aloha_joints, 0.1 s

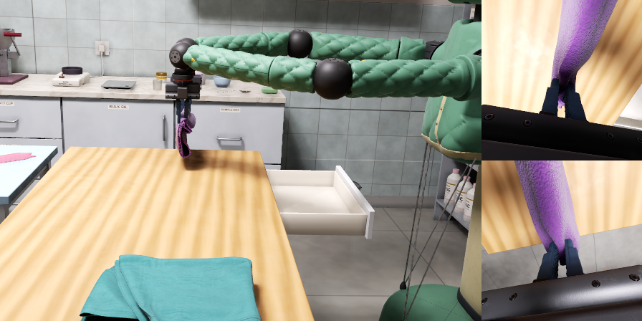R joints 94 19 -96 52 96 -88 -57, 1047 -137 970, 0 0 -100, 100 0 0, 12. L joints 89 11 -84 47 85 -93 -55, 1052 57 971, 0 0 -100, -100 -1 0, 11. Torso joints 619. Base. Camera 996 1898 1375, -7 -96 -28, -100 6 4
[1.554, 0.200, -1.463, 0.814, 1.484, -1.626, -0.953, 0.10, 1.641, 0.323, -1.679, 0.910, 1.668, -1.535, -0.993, 0.11, 0.619, 0.000, 0.000, 0.000]

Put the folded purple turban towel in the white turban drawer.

[1.549, 0.245, -1.457, 0.901, 1.482, -1.634, -0.911, 0.05, 1.645, 0.348, -1.674, 0.981, 1.663, -1.535, -0.947, 0.06, 0.619, 0.000, 0.000, 0.000]
